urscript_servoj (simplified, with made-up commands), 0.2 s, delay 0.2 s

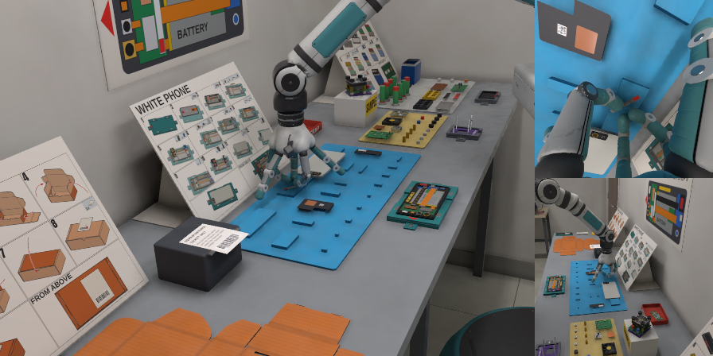R joints -11 55 79 0 47 62, 683 119 23, 0 -1 -100, 63 -77 1, 14, tips 0 -15 132, 113 -37 129, 9 12 133, -9 12 133, -112 -36 130. Torso joints 705. Base. Camera 519 1361 576, 16 -90 -39, -99 -15 -6
servoj([-0.1899, 0.9526, 1.3727, -0.0067, 0.8133, 1.0787])
rq_move(233)
set_thumb([0.000, -0.015, 0.132])
set_index([0.113, -0.037, 0.129])
set_middle([0.009, 0.012, 0.133])
set_ring([-0.009, 0.012, 0.133])
set_little([-0.112, -0.036, 0.130])
set_torso([0.705])
set_base([0.000, 0.000, 0.0000])

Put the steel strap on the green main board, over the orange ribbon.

servoj([-0.1902, 0.9725, 1.3667, -0.0068, 0.7976, 1.0793])
set_index([0.112, -0.037, 0.129])
set_little([-0.113, -0.037, 0.129])
